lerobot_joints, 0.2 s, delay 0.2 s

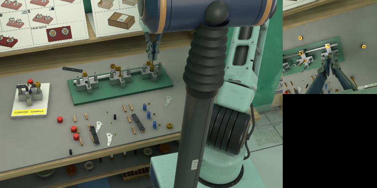R joints 39 56 72 89 -54 76 35, 569 30 120, 0 0 -100, 7 -100 0, 4. Torso joints 299. Camera -565 379 979, 72 -20 -66, -24 -97 2
{"j1.pos": 39.3, "j2.pos": 55.8, "j3.pos": 71.8, "j4.pos": 88.8, "j5.pos": -53.9, "j6.pos": 75.6, "j7.pos": 35.3, "grip.pos": 3, "t1.pos": 298.9}

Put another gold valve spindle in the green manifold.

{"j1.pos": 38.9, "j2.pos": 56.6, "j3.pos": 70.5, "j4.pos": 89.4, "j5.pos": -54.6, "j6.pos": 74.2, "j7.pos": 35.7, "grip.pos": 0, "t1.pos": 298.9}
